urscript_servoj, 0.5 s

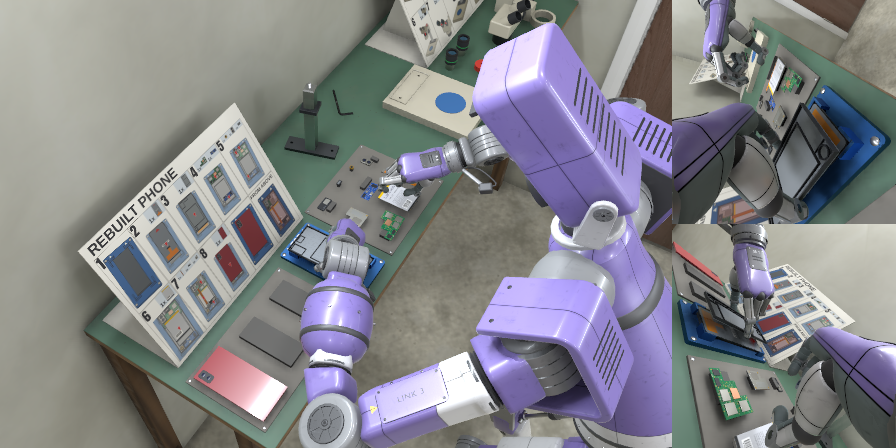R joints 38 65 -30 132 35 -31 14, 468 -151 65, 47 18 -87, 59 66 45, 25, tips 16 19 107, 16 75 107, 6 43 74, -10 40 66. L joints 82 45 -69 117 53 -48 -32, 508 36 42, 56 -1 -83, 0 100 -1, 47, tips 15 -5 124, 15 -89 125, 6 -44 68, -10 -41 61. Torso joints 407. Base. Camera 87 708 1159, 32 -52 -79, -85 -53 0
servoj([0.6641, 1.1388, -0.5232, 2.3059, 0.6143, -0.5389, 0.2426]) # right
rq_move(188) # right
set_thumb([0.016, 0.019, 0.107]) # right
set_index([0.016, 0.075, 0.107]) # right
set_middle([0.006, 0.043, 0.074]) # right
set_ring([-0.010, 0.040, 0.066]) # right
servoj([1.4344, 0.7868, -1.2015, 2.0435, 0.9292, -0.8420, -0.5515]) # left
rq_move(131) # left
set_thumb([0.015, -0.005, 0.124]) # left
set_index([0.015, -0.089, 0.125]) # left
set_middle([0.006, -0.044, 0.068]) # left
set_ring([-0.010, -0.041, 0.061]) # left
set_torso([0.407])
set_base([0.000, 0.000, 0.0000])

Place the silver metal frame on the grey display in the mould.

servoj([0.6636, 1.1397, -0.5233, 2.3051, 0.6154, -0.5363, 0.2422]) # right
servoj([1.4145, 0.7454, -1.2122, 2.0219, 0.8810, -0.8388, -0.5346]) # left
rq_move(170) # left
set_thumb([0.015, -0.010, 0.124]) # left
set_index([0.015, -0.083, 0.125]) # left
set_middle([0.006, -0.044, 0.069]) # left
